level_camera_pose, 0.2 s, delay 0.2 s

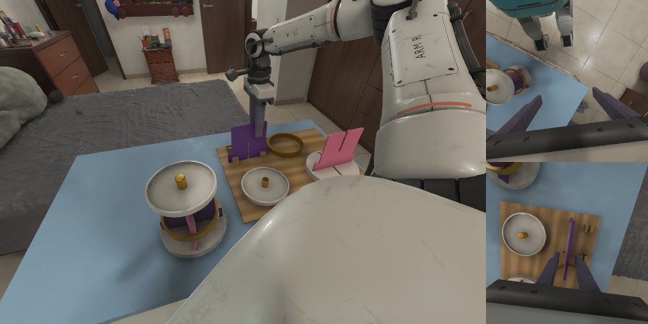R 44 370 577, 0 100 0, -32 0 95, 39. L -340 185 69, 0 100 0, -61 0 -79, 128. Base. Head -52 42. Camera 501, 0 67 74, 100 0 0
R511592394500600500468500595039 L415546267500600500439500421128 B500500500 E500500

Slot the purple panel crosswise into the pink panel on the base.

R511592394500600500468500595000
